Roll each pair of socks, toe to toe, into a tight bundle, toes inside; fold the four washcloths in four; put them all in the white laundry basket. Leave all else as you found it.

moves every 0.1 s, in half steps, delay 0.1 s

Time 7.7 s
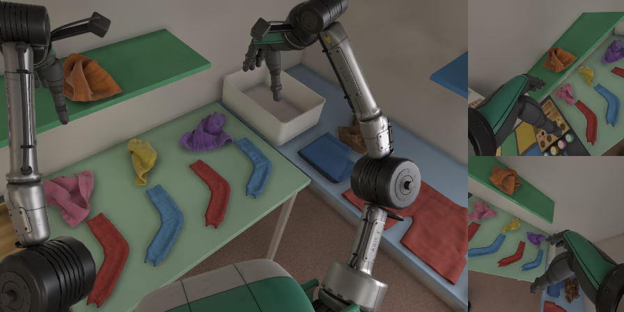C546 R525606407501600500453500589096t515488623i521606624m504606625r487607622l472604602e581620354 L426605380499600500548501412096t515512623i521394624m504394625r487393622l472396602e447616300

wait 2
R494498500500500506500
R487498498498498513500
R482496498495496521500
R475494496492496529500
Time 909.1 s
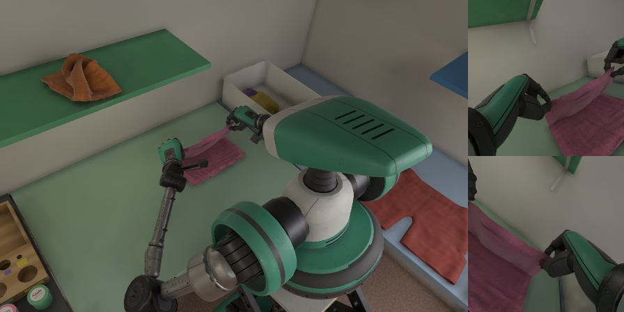C546 R517725503456583534435444551000t516539623i517553624m507545563r490543556l478542551e639695468 L473725465515573566540557428000t515458622i517443625m506455563r490457556l478458551e467718333

R519524482508500509500 L519526479508496506500
R518526484505500509500 L518526481508496506500
R518528484504500507500e516508482 L516528482508498506500
R516528485505502506500e515508484 L515528484508498506500
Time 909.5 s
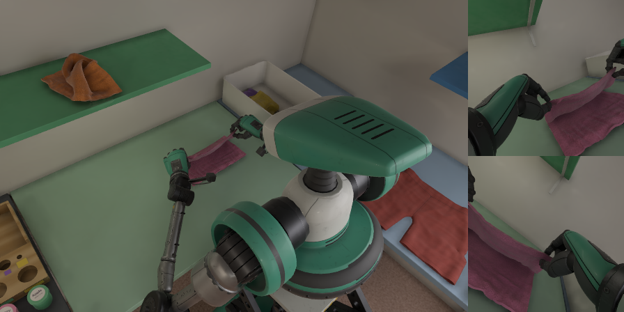C546 R521730499450577538439437547000t516539623i517553624m507545563r490543556l478542551e645697463 L477730461510569571538564433000t515458622i517443625m506455563r490457556l478458551e476725327

R515528484507500507500 L515528484507498504500
R515528484507500507500 L515526484505498506500
R515528486505500506500 L516526485507498507500
R513528488504502504500 L515528486
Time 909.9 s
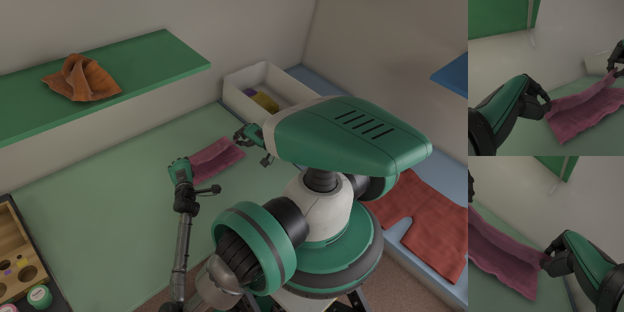C546 R524736495446573542442432545000t516539623i517553624m507545563r490543556l478542551e648700458 L480736458506566575536568437000t515458622i517443625m506455563r490457556l478458551e485729323

R512528489 L513530488501498501500
R510530490501500501500 L509530489501498501500
R510530490 L509530489501498501500
R510530490501500501500 L510530490501498501500
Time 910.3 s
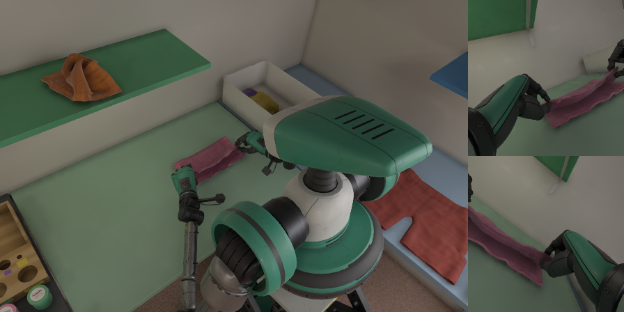C546 R527743493445571543443430544000t516539623i517553624m507545563r490543556l478542551e649703454 L483743455504565576535570438000t515458622i517443625m506455563r490457556l478458551e493732320

R509526492 L510526490501498501500
R506516495 L506518495
R501506499
hold
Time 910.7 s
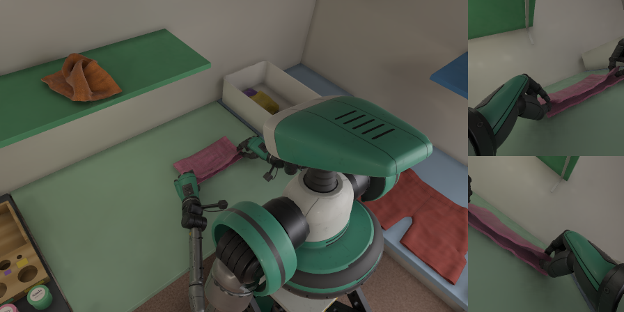C546 R529747492445571544444429543000t516539623i517553624m507545563r490543556l478542551e650706451 L484747454502564576535571439000t515458622i517443625m506455563r490457556l478458551e500734318

L500498500
hold
hold
hold
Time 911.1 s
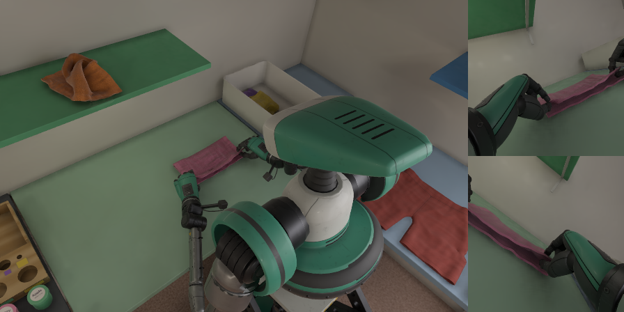C546 R528747492445571544444430543000t516539623i517553624m507545563r490543556l478542551e650706451 L484747454502564576535571439000t515458622i517443625m506455563r490457556l478458551e500734318

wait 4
R500498500t501515494i503485494 L500498500t502485494i502517493
R500496500 L500496500
Rt500511496i501490496m500500502r500499502l500499501 L500496500t502490496i502513495m500500502r500501502l500500501
R500496500t498502499i498500499m500499506r500498506l501499503 L500496500t501501500i501504499m500502507r500503506l501502505
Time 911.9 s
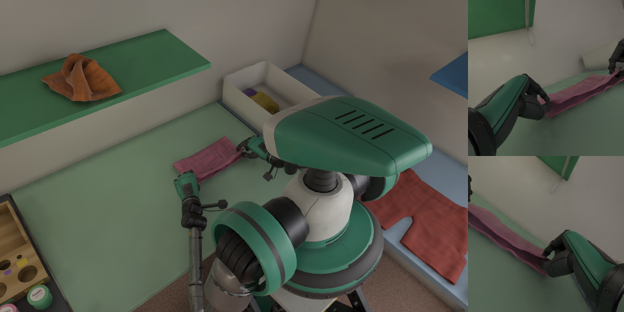C546 R528747492445571544444430543000t517538623i519553624m507545563r490543556l478542551e650706451 L484747454502564576535571439000t515457622i516443625m506455563r490457556l478458551e499734318

R500496500t498496501i497506501m500499510r500497507l501497506 Lt501508502i500498501m500501507r500503508
R500496500t499494501i499507501r500499507l501498507 L500496500t500510502i499496501m500501508r500502507l501502506
R500496500t500492501i499508501 Lt500511502i498493501m500500505
R501496499t500495501i499505501m500500502r500500502 L501496499t500505500i499497500r500500502
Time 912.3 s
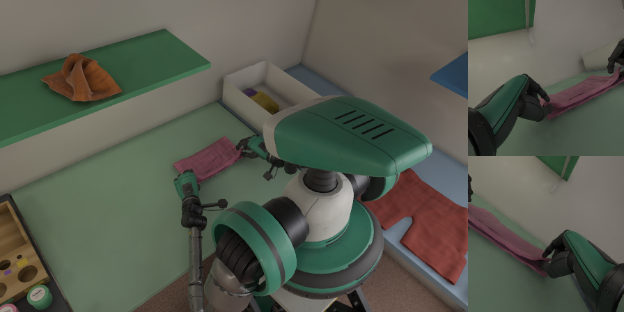C546 R528746492445571544444430543002t515534624i516559625m507544572r490540564l479539558e650705452 L484746454502564577535571439002t515465624i516441626m506456571r490460564l479461557e499734318

R503496497t500496500i499505500m500500502r500500502l500500501 L502496496t500504500i499496500m500500502r500500502l500500502
R504496496i500502500l500500501 L503496494t500501500i500499500l500500501
R506494495t500496500i500504500 L504496493t500505500i500495500
R509494492t500498500i500502500 L505494490t500502500i500498500
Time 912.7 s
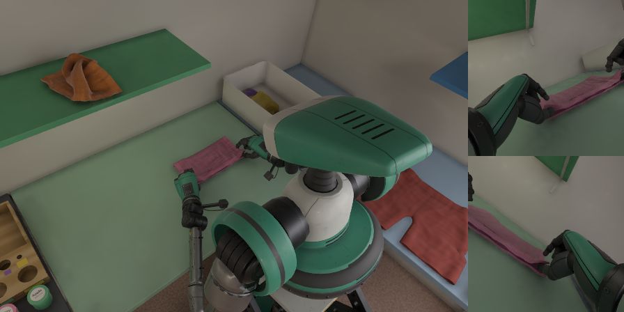C546 R529746491445571544444430543009t515529624i515564625m507544575r490540566l479539559e651704452 L485745453502564576536571439008t515470624i515437626m506456574r490460566l479461560e499734318

R512494489t500496500i500504500 L506494486t500504500i500495500
R516494488t500498500i500502500e511480503 L509494481t500501500i499498500
R519494485t500496500i500504500e513476505 L512492478t500504500i499495500
R519496485e513476502 L512494481i500497500
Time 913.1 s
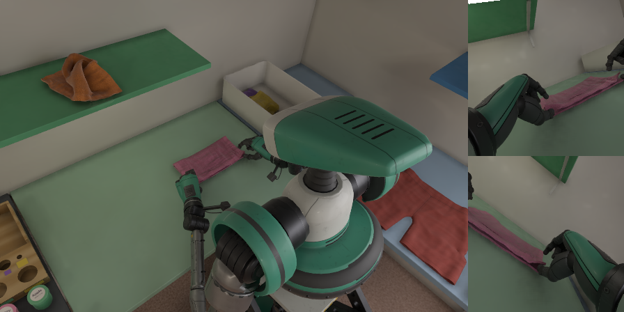C546 R532744489445571544444430543015t515526624i515568625m507544575r490540566l479539560e653701452 L487744450502564576535571439014t515474624i515433626m506456574r490460566l479461560e500733315

R512496492e508486500 L508496488i500497500
Re503496500
hold
R499498499
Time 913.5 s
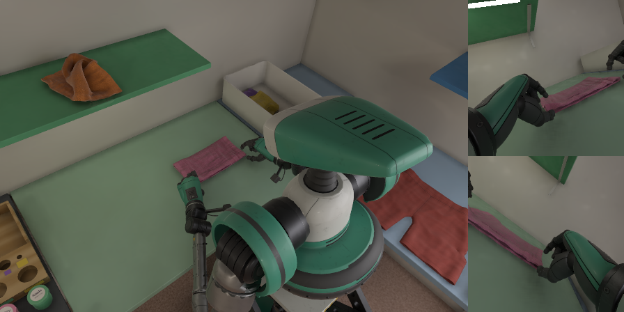C546 R534744488445571544444430543018t515523624i515570625m507544575r490540566l479539560e655698452 L488744447502564576535571439018t515476624i515430626m506456574r490460566l479461560e502732312

R499496499t500497500i499503500 L500496500
R497488497492498491500t500496500 L495488494497498500500
R494480497485496481500t500498500i500502500 L488478490496496498500t500501500
R492476494481496474500t500495500i500505500 L482472489493496498500
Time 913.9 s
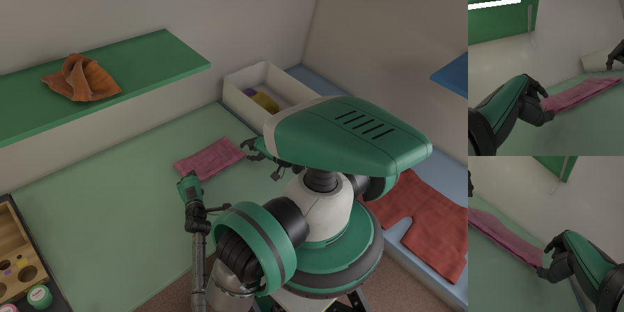C546 R534742487447575540441434545022t515521624i515573625m507544575r490540566l479539560e654697454 L487742447502565576536570439018t515476624i515430626m506456574r490460566l479461560e501732311

R492474494481494474500t500498500i500502500 L482472489493496498500i500499500
R492474494480494475500t500493500i500507500 L483472488493496498500
R495474494480496475500t500498500i500502500 L483472488493496498500e466482493
R495476494481496474500t500493500i500507500 L483470488e465482495
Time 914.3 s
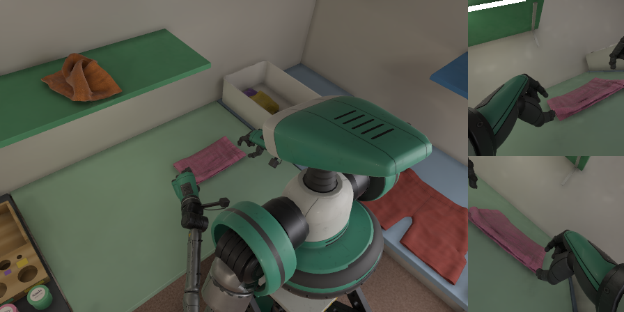C546 R532737486462588528428453551029t515516624i515578625m507544575r490540566l479539560e652688460 L483736444501569572539567436019t515477624i515429626m506456574r490460566l479461560e495730310

R493478493481494477500t500494500i500506500 L485472490496498498500e470484495
R495486494486496485500 L492484494496498498500e485492498
R499494499495498494500 Le494496500
hold
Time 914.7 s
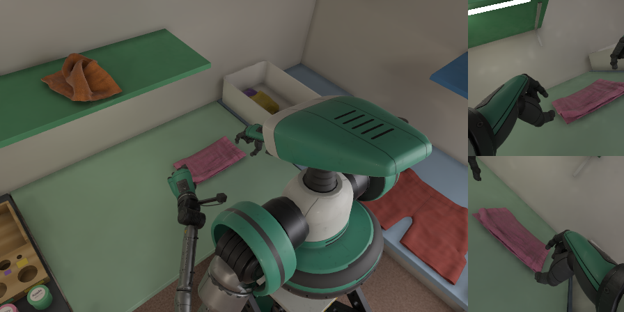C546 R532734485474595518421468553038t514510624i515584625m507544575r490540566l479539560e649686464 L481732442500571570541564435019t515477624i515429626m506456574r490460566l479461560e490726309

hold
hold
Rt501497501i501503501m499500504r500500501
Rt501491501i502511501m499501520r500498512l501499504
Rt500484500i504517500m498528544r499508537l501500525
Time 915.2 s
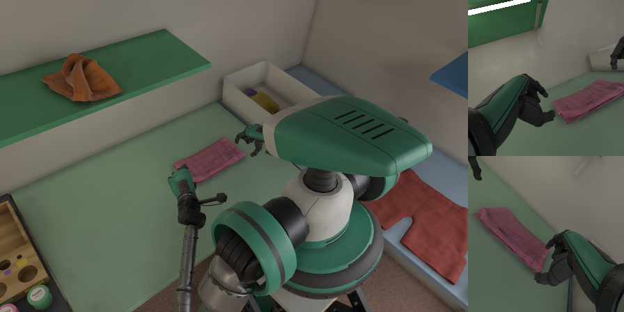C546 R532734485474595517421469553042t515508625i515586626m506543577r490540567l479539560e649686464 L481732442500571570541564435019t515477624i515429626m506456574r490460566l479461560e489726309

Rt500482498i505516498m498554544r496541553l497523546
Ri504511498m499553528r498568540l492558540
Rm500534507l492559518
Rm500517500r500525501l495540497
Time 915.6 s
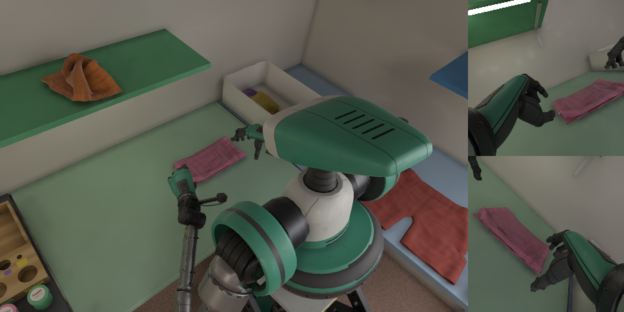C546 R532734485474595517421469553095t515489623i521605624m504595626r487589624l474577611e649686464 L481732442500571570541564435019t515477624i515429626m506456574r490460566l479461560e489726309

Rr500509498l500516493
Rl500509495
Rt500502500i500499500m500499499r500501499l501503498
R490498498500492497500r500499500 L490484498499498499500
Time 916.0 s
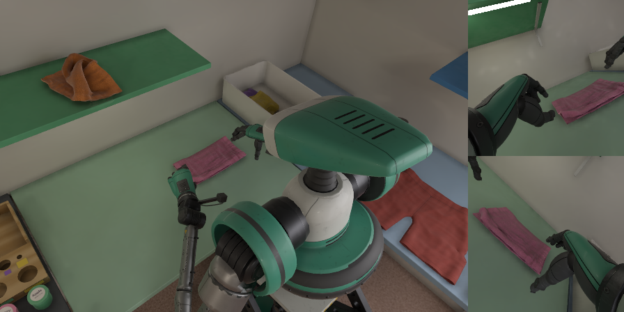C546 R532734485474595517421469553096t515488623i521604625m504606626r487606621l472602604e649686464 L481732442500571570541564435019t515477624i515429626m506456574r490460566l479461560e489726309

R476498498499480493500t500503501m500499500l499500500 L476458492496496498500
R466496499497472491500t500503501m500499500r500497500l499501499 L466440490493496498500
R463496499496470490500m500498500r500499500l499500500 L466438490492496497500
R466496499496470490500i500501499m500499500r500496500 L466438490492496497500
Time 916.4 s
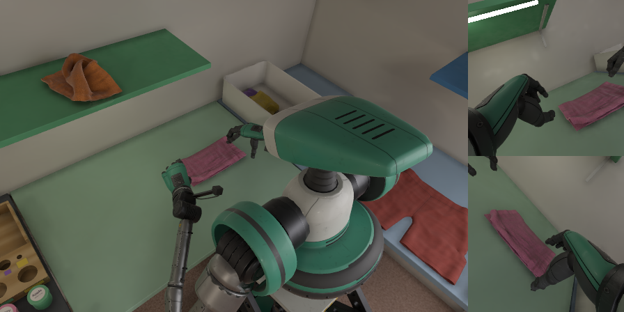C546 R527734484477596512413474541094t515492624i521599626m504604625r487603622l472598605e645689466 L476723441499573568543561434019t515477624i515429626m506456574r490460566l479461560e483723309

R466496499496470493500t500509502i501500500m500497501r500495500l499500500 L466436490493496498500
R465496497496470493500t500503500i501503499m500496500r500497500 L466434490494496497500
R465496497497470491500t500503500i500502499m500495500r500496500l500501500 L466438490493494496500
R465496497497470491500t500500499i500498499m500495500r500496500l500499500 L466438490492494497500e454458513
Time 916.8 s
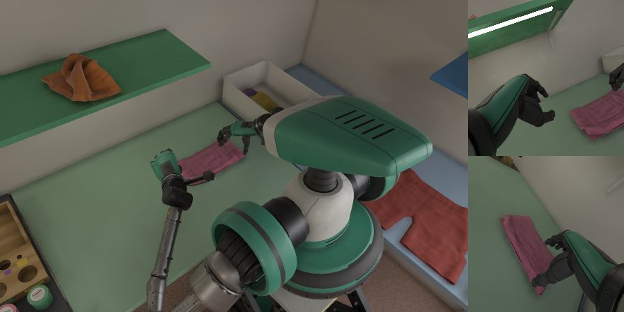C546 R519733483481598505404481521085t515498625i521597627m504600625r487599621l472596607e637693470 L469709438499577564547557433019t515477624i515429626m506456574r490460566l479461560e473715310

R468498497497470491500t500501500i500500499m500499500r500497500l500501500 L465436489493496498500
R470500498499470493500t500511501m500497500r500498500l500499500 L465436486493496498500
R473500498500472494500t500501500i500509498m500497500r500497500l500498501 L465436480496494498500
R477502496502474496500t500502499i500504497m500495500r500495500l500496502 L465434478497494500500
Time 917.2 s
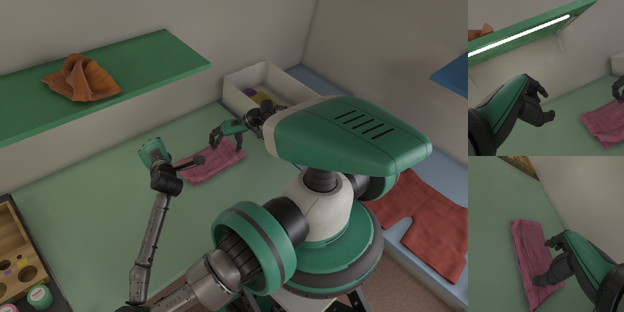C546 R512733483487599500401487499076t515503625i521592628m504596625r488595621l472596606e627696473 L461696435498580560551552432019t515477624i515429626m506456574r490460566l479461560e464706312

R479504495502476496500t500499499i500499498m500495500r500495500l500496502 L466434475496494498500
R480506496502476496500t500502499i500493498m500495500r500495500l500496502 L466434475496494498500
R479506498502476496500t500504500i501500500m500498500r500498500l500498501 L466434475496494498500
R479506498500474494500t500515500i500496501m500495500r500498500l500498501 L466434475496494498500
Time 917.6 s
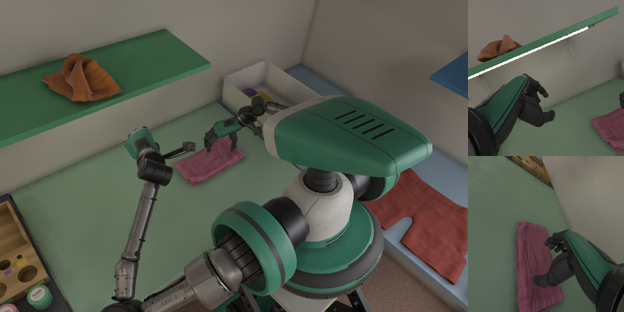C546 R508735482491600499402491481072t515503624i521591625m504590625r488589621l472591609e618697475 L454682430496582558555550433019t515477624i515429626m506456574r490460566l479461560e459698312

R479504498500474494500t500503500i500496500m500497500r500497500l500497501 L466434475496494501500
R482506498503476494500t500503500i500491500m500495500r500495500l501495500 L466434475496494501500
R482506498503476494500t500503500i500501500m500498500r500497500l501497500 L466434475496494498500
R485508498502476496500t501515498i500498500m500496499r500498500l500499500e464494506 L466434475496492498500
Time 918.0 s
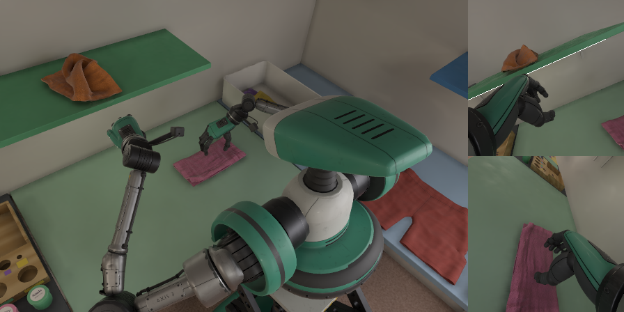C546 R504736481496600499407496463061t515510624i521586626m504586625r488585621l473586610e609699476 L446668424493583555558548434019t515477624i515429626m506456574r490460566l479461560e455690312

R487508498500480497500t500501500i500498499m500497500r500498500l500499500 L464436476497492500500
R492510500501482499500i500498499m500497500 L464436479499492501500
R493512498501482499500t499493501i500496500r500498500l500498500 L464436479499492501500
R493512498501482499500i500496500m500499500r500498500l500499500 L465436478499492501500
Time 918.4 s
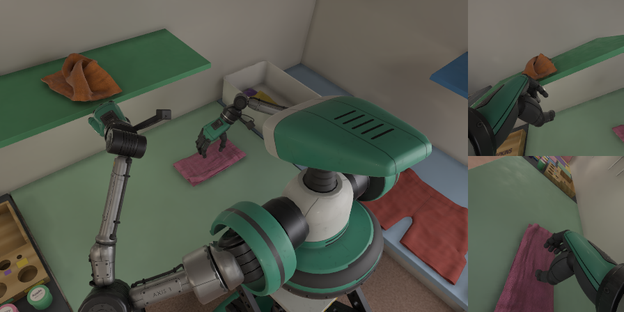C546 R501738481498600499414498449055t515514624i521585625m504582625r488583621l473585609e603698476 L438654419490585553562546437019t515477624i515429626m506456574r490460566l479461560e452683315

R494512500501482499500i500499500r500499500l500501500 L464436476499492501500
R493512498501482499500t500501500i500499500r500498500l500499500 L463436477496492501500
R493512501501482499500t500506499i500498500m500499500r500499500 L464436479496492501500
R494508500501486499500t500501500i500498500 L475452485499494501500
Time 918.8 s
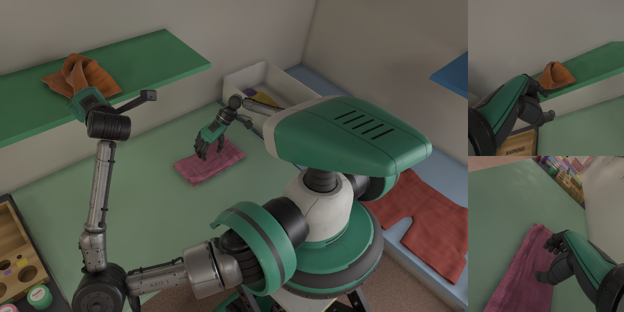C546 R500741481499600500422499438054t515513625i521582625m504582625r488581621l473584609e597698476 L430640414487586550565545439019t515477624i515429626m506456574r490460566l479461560e449677320

Rt500505500i500497500m500498500 L489478491
Rt500498500i500499500m500499500
R500498500500500500500
Ri500501500
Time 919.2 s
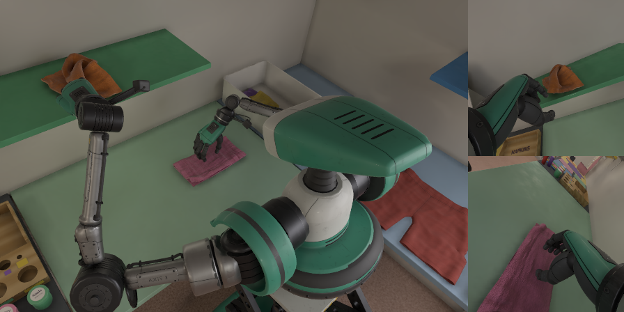C546 R499742481500600500425500434049t515515624i521580625m504580625r488581621l473583610e595698475 L428636412486586549566545440019t515477624i515429626m506456574r490460566l479461560e448674323

R500500500
R501504499
R503512500
R501518501
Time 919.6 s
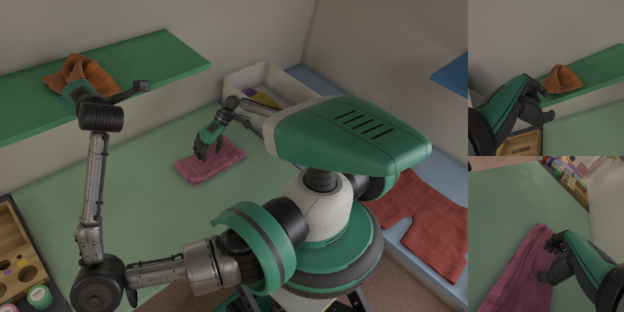C546 R499743481500600500425500434051t515514624i521580625m504580625r488581621l473583610e595699475 L428636412486586550566545441019t515477624i515429626m506456574r490460566l479461560e448674323

R500520500
R500520500
R501520501
R501514501
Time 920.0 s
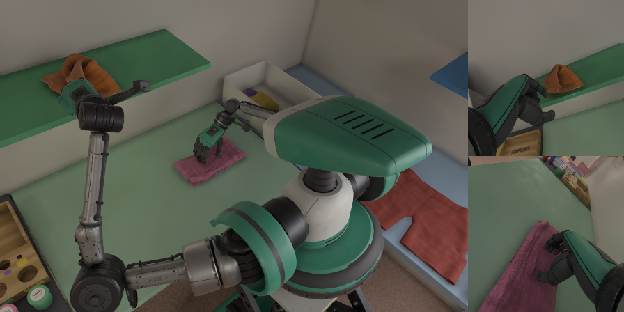C546 R500747481500600500425500434051t515514624i521580625m504580625r488581621l473583610e595700474 L428636412486586550566545441019t515477624i515429626m506456574r490460566l479461560e448674323

R500506500
hold
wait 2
R501502499
hold
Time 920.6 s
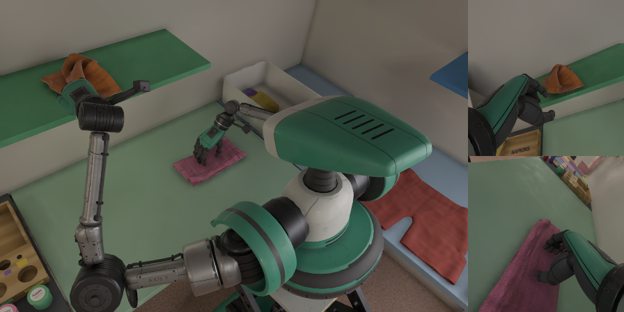C546 R500748481500600500425500434052t515513624i521580625m504580625r488581621l473583610e595701474 L428636412486586550566545441019t515477624i515429626m506456574r490460566l479461560e448674323

R500502500
hold
R500502500
Rr500497500l500498500
Rt501508500i500496500m500498500r500494500l500494500
R500504500t501516498i500492499m500496499
Rt501520497i500489499m500495499r500496500l500496500
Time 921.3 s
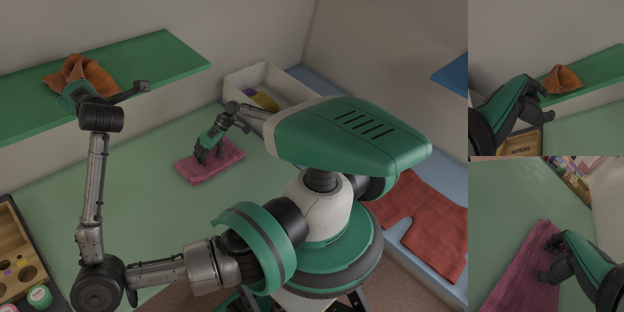C546 R500749481500600500425500434050t515514624i521580625m504580625r488578621l473581610e595701474 L428636412486586550566545441019t515477624i515429626m506456574r490460566l479461560e448674323

Rt501514498m500495500r500496500l500496500
Rt500504500m500496501r500495500l500495500
Rt500498501m500496501r500494500l500494500
Rt499496501m500497500r500494500l500494500
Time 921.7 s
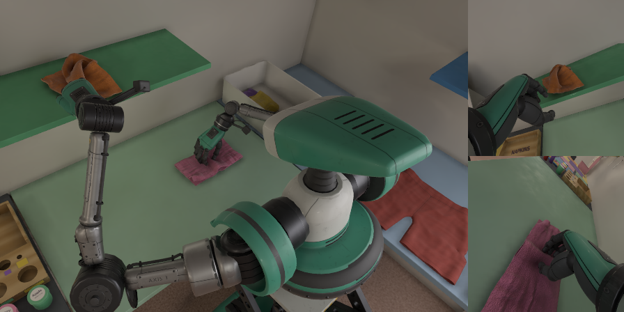C546 R500749481500600500425500434025t516532622i521570624m504574625r488573621l473574610e595701474 L428636412486586550566545441019t515477624i515429626m506456574r490460566l479461560e448674323

R501504499
Rt499496501i500500501r500497500l500497500
R501502501
Rt500495501i500502501m500501501r500502500l500502500
Rt500492501i500505500m500503501r500507500l500507500
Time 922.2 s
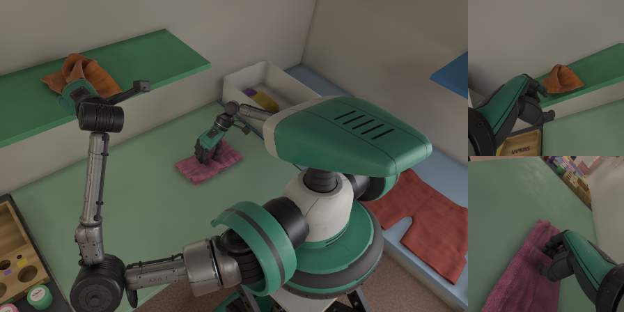C546 R499749481500600500425500434027t515528623i521569625m504571624r488566622l472568610e595701474 L428636412486586550566545441019t515477624i515429626m506456574r490460566l479461560e448674323

Rt500490501i500506500m500505501r500510500l500510500
Ri500506500
Rt500493500i500505500m500504500
Rt500494500m500503500
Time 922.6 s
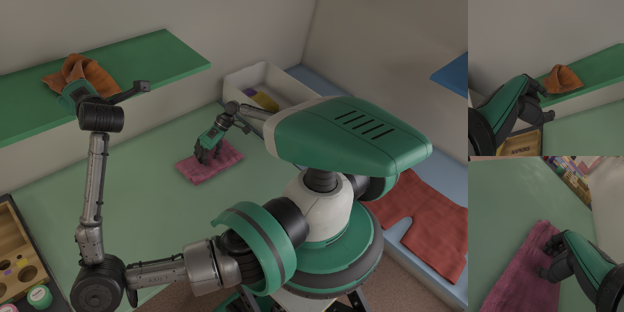C546 R500749481500600500425500434039t515520624i521574625m504574625r488575622l472577610e595701474 L428636412486586550566545441019t515477624i515429626m506456574r490460566l479461560e448674323

Ri500503500
Rt500501500i500499500m500499500r500498500l500498500
Rt500509499i500497500r500495500l500495500
Rt501517497i500492499m500496499
